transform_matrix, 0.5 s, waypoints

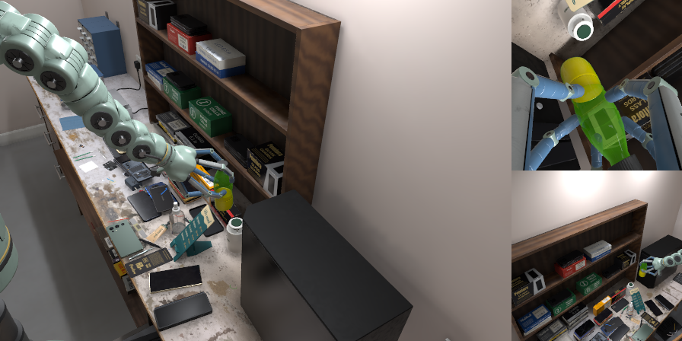R 678 -196 333, 72 -7 -69, 69 -7 72, 57, tips 0 -35 190, 25 -8 191, 20 28 190, -20 28 191, -25 -8 191. Camera 245 -970 1059, 46 65 -61, 83 -56 4
matrix: 0.100 0.690 0.717 0.678 0.995 -0.068 -0.073 -0.196 -0.002 0.721 -0.693 0.333; gripper: 0.057; thumb: 0.000 -0.035 0.190; index: 0.025 -0.008 0.191; middle: 0.020 0.028 0.190; ring: -0.020 0.028 0.191; little: -0.025 -0.008 0.191

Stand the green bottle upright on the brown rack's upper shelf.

matrix: 0.207 0.680 0.703 0.702 0.978 -0.144 -0.149 -0.181 0.000 0.719 -0.695 0.528; gripper: 0.043; thumb: 0.000 -0.026 0.188; index: 0.006 0.000 0.183; middle: 0.007 0.014 0.185; ring: -0.007 0.011 0.185; little: -0.005 0.001 0.184
